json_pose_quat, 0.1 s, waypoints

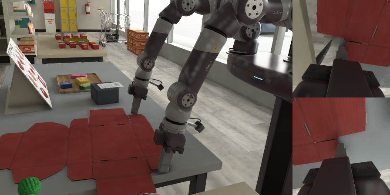R 541 -193 19, 18 -2 -98, -1 -100 2, 0. L 540 228 20, 17 1 -99, 0 -100 -1, 0. Base. Camera 762 842 472, -24 -91 -34, -97 24 4
{"right": {"position": [0.541, -0.193, 0.019], "rotation": [0.008, 0.996, -0.002, 0.091], "gripper": 0.000}, "left": {"position": [0.540, 0.228, 0.020], "rotation": [0.004, -0.996, 0.003, -0.086], "gripper": 0.000}, "base": [0.000, 0.000, 0.000]}

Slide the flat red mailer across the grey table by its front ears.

{"right": {"position": [0.523, -0.196, 0.019], "rotation": [-0.001, 0.996, 0.001, 0.084]}, "left": {"position": [0.523, 0.226, 0.020], "rotation": [0.000, -0.996, 0.000, -0.084]}}
